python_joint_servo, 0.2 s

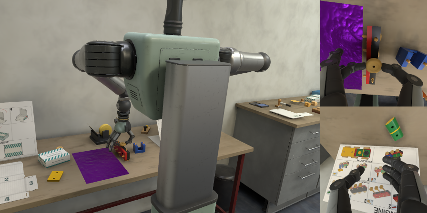R joints 97 86 -119 129 -61 -36 34, 421 -439 191, 36 -20 -91, 0 98 -21, 44, tips 0 -32 145, 23 29 146, 0 30 146, -23 29 146. L joints 86 0 -125 81 -55 1 -97, 487 -11 62, 0 0 -100, 2 -100 0, 31, tips 0 26 128, 23 -78 145, 0 -23 129, -23 -78 145. Torso joints 866. Base. Camera -696 482 669, 82 -50 -28, -50 -86 7
right.servo_j([1.686, 1.493, -2.082, 2.244, -1.065, -0.632, 0.592])
right.gripper.move(0.044)
right.move_thumb(0.000, -0.032, 0.145)
right.move_index(0.023, 0.029, 0.146)
right.move_middle(0.000, 0.030, 0.146)
right.move_ring(-0.023, 0.029, 0.146)
left.servo_j([1.494, 0.004, -2.184, 1.405, -0.954, 0.011, -1.686])
left.gripper.move(0.031)
left.move_thumb(0.000, 0.026, 0.128)
left.move_index(0.023, -0.078, 0.145)
left.move_middle(0.000, -0.023, 0.129)
left.move_ring(-0.023, -0.078, 0.145)
torso.move(0.866)
base.move(0.000, 0.000, 0.000)

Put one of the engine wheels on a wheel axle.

right.move_thumb(0.000, -0.031, 0.145)
right.move_middle(0.000, 0.029, 0.146)
left.servo_j([1.485, -0.001, -2.188, 1.394, -0.949, 0.009, -1.690])
left.gripper.move(0.017)
left.move_thumb(0.000, 0.018, 0.125)
left.move_middle(0.000, -0.012, 0.125)
left.move_ring(-0.023, -0.079, 0.145)
